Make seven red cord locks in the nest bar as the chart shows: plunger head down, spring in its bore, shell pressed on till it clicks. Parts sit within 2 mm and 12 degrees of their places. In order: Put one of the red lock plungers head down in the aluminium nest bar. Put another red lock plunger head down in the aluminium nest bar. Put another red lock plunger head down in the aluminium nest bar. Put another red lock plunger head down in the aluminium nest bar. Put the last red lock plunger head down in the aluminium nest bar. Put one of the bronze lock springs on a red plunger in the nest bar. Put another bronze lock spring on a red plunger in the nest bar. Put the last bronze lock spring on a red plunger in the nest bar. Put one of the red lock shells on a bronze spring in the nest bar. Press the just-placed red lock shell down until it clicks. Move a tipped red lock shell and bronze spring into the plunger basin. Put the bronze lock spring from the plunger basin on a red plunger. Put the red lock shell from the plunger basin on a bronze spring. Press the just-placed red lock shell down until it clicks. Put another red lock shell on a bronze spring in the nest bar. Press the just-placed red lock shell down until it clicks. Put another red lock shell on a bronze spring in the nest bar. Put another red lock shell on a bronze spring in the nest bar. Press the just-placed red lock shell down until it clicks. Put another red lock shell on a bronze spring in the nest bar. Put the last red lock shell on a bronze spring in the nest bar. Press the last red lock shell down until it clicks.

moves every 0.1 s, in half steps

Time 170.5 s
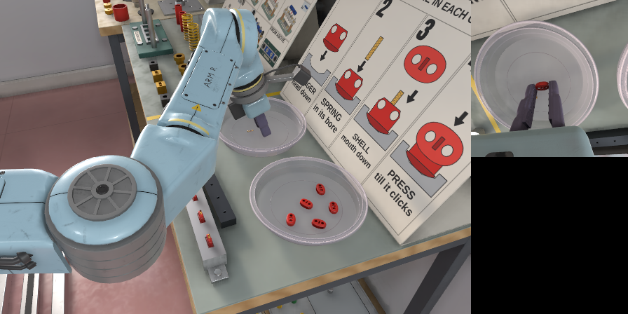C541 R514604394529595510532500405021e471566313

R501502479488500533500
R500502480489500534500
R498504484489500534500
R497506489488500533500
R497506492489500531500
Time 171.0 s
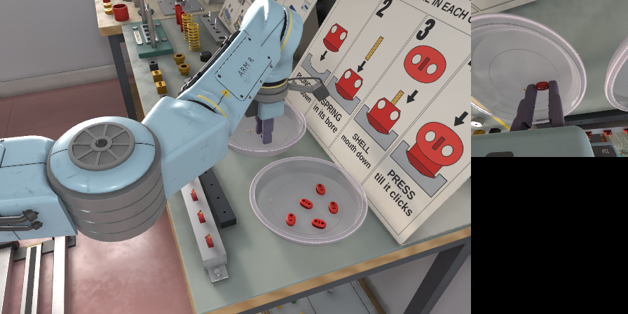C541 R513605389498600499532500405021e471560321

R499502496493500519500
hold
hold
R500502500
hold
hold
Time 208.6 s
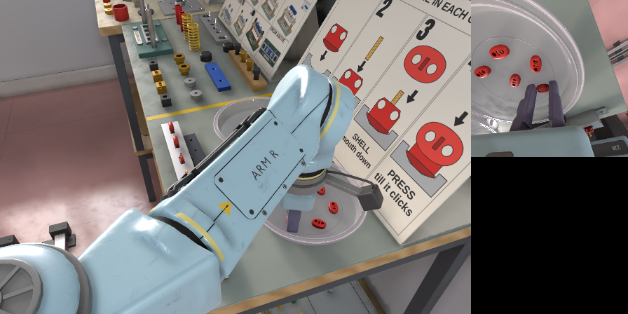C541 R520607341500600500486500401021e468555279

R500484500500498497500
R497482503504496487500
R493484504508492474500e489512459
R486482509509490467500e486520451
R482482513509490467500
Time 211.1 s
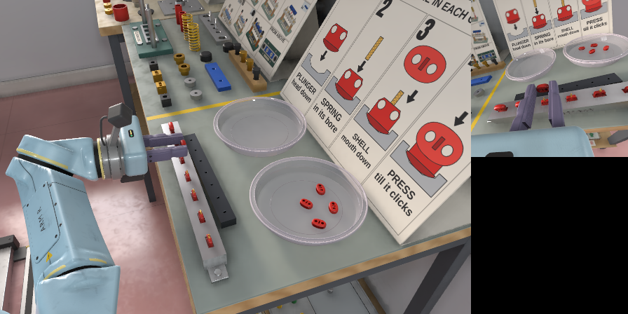C541 R480593370594509532532503405021e464584280

R492508503500500480500
R493508502
R497506500
R500504500500500500500
hold
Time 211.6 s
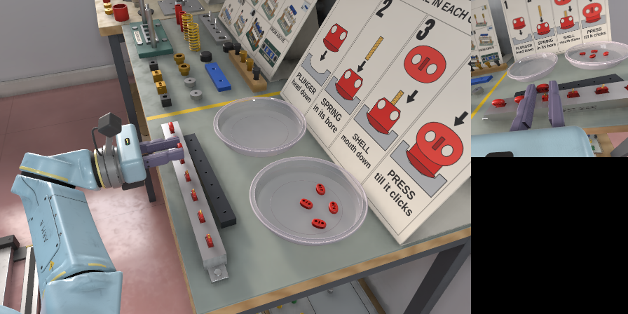C541 R478594371595500532532500405021e464586281

hold
hold
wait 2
R499502499499502504500
R499506499496502510500
R500510500497502509500e499504501
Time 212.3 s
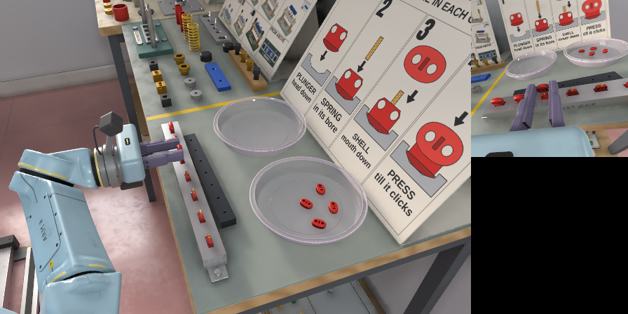C541 R478595370595505531531499405021e463587281

R500510500
R500508500
R500506500
hold
hold
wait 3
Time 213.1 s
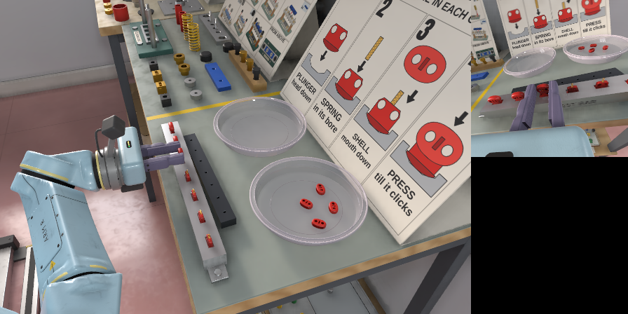C541 R478597370595505531531500405021e463587281

R500500500500500500510
hold
hold
hold
hold
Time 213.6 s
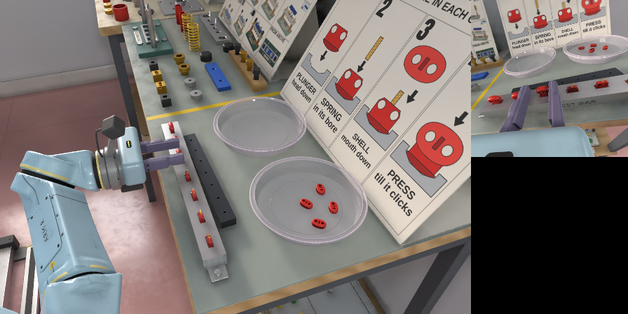C541 R478597370595505531531500405031e463587281

hold
R501500499
hold
R501498499
R501494499500500500497
R500488497
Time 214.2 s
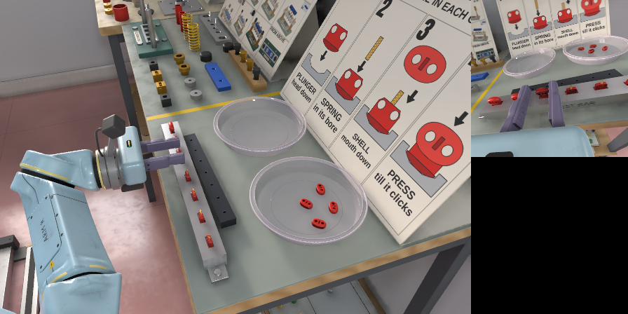C541 R479596370595505531531500405029e463587281

R500486500
R499488504501500496500
R499492510503498491500
R499496510504498493500
hold
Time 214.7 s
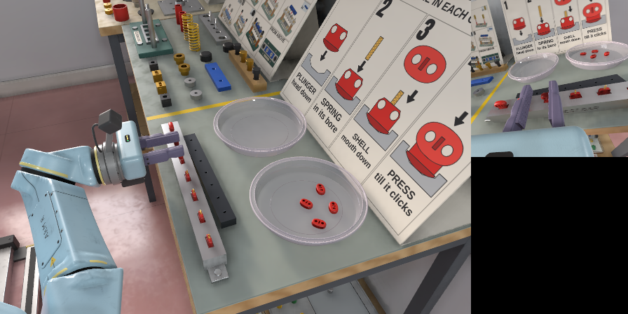C541 R478593372595501531531501405028e464586282

R499500501501500499500
hold
hold
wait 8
R494500492
R490500485
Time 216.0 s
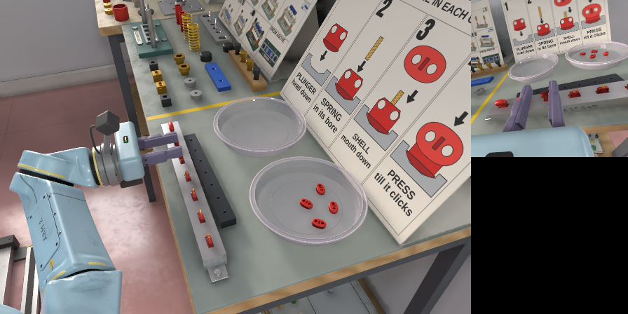C541 R477593370595500531531501405028e463587282

R486500486
R486504492
R490512496e499508501
R496518499
R501516501
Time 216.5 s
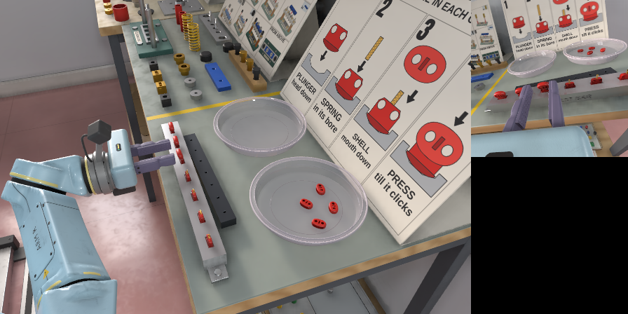C541 R475596369595500531531501405028e462589280

R501512501
R500508506
R499504510
R499500507
hold
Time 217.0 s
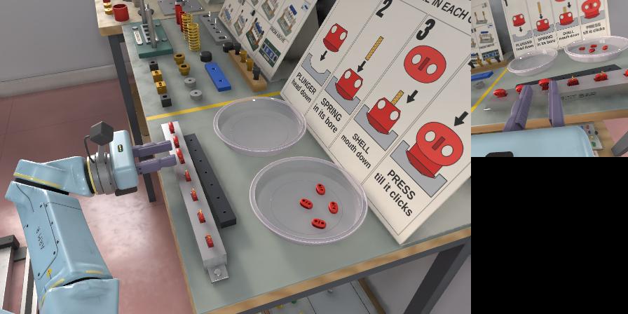C541 R475597370595500531531501405028e462591282

hold
R500500500500500500485
hold
hold
hold
hold
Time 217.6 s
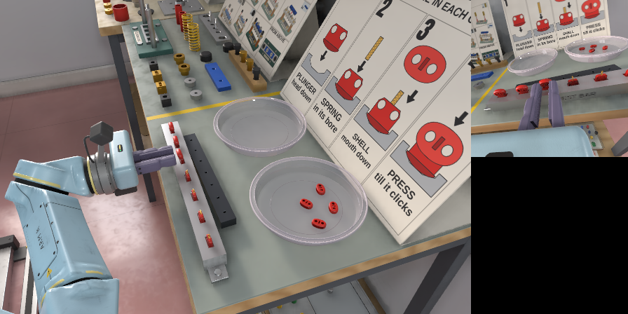C541 R475597370595500531531501405013e462591282

R503500503
R506500503
R504500501
R503500500
R503500500
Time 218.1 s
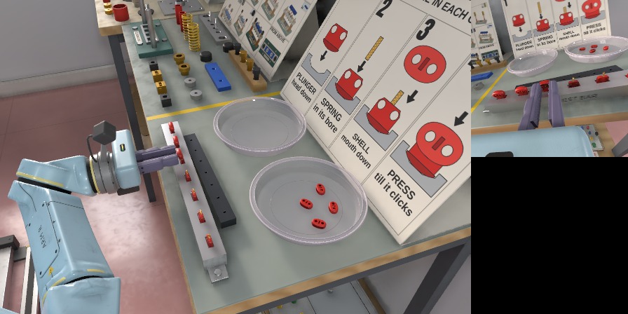C541 R476597371595500531531501405013e463590282

R504500501
hold
R501500501
R501500501
hold
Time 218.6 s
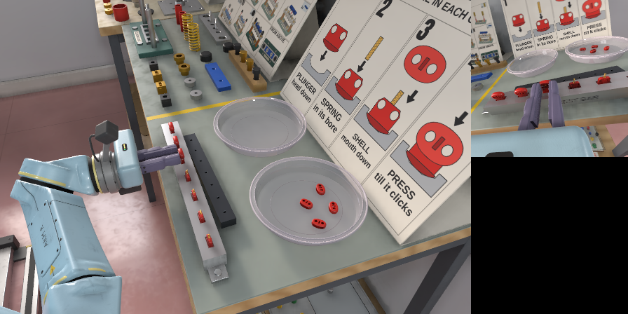C541 R477597371595500531531501405013e463590282

hold
hold
hold
hold
hold
hold
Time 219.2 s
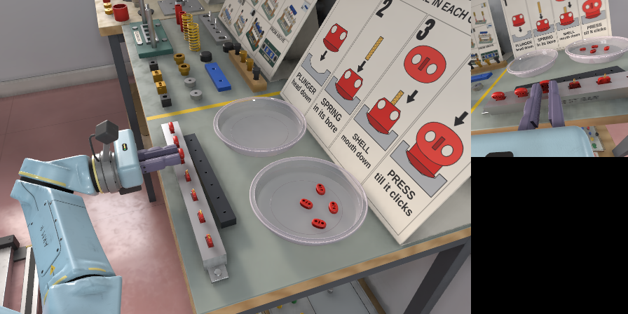C541 R477597371595500531531501405013e463589282

R496498499
R491496497
R493490496
R499484499500500500515
R504482501
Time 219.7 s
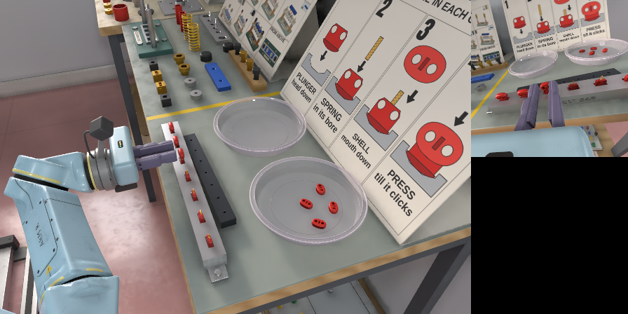C541 R475595371595500531531501405022e462590282

R507484504
R513492504e509478503
R517498505
hold
hold
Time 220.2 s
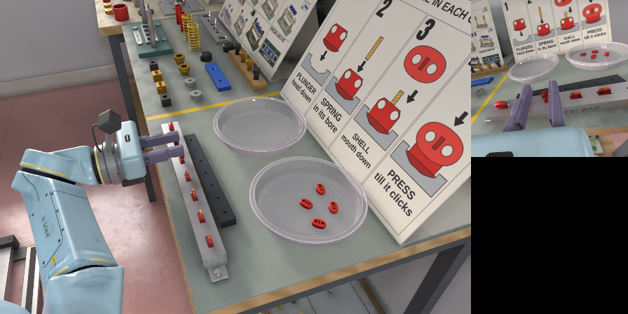C541 R478593372595500531531501405028e464586282

R500500500
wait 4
R500500500500500500485
hold
hold
hold
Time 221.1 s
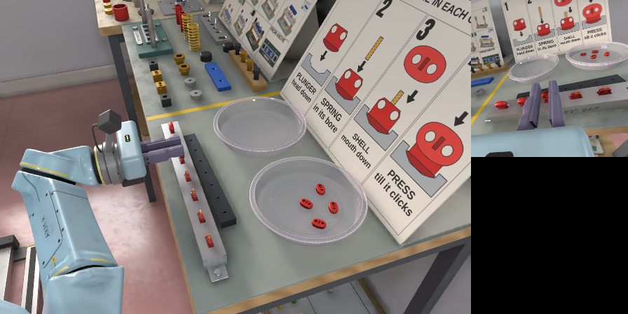C541 R478593372595500531531501405013e464586282

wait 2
R500502500
R500504500500498500500
R500504500
R500504500
R499506501
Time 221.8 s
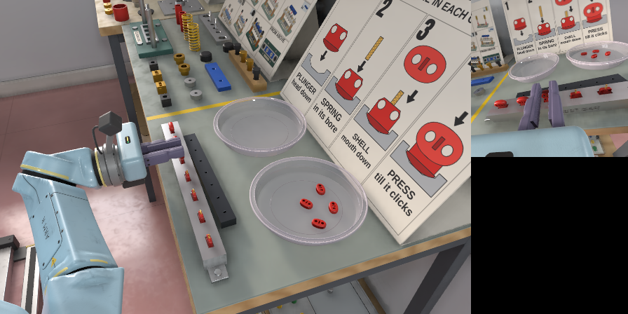C541 R478594372595500532532501405013e464586282

hold
R500504500
R500506500
hold
hold
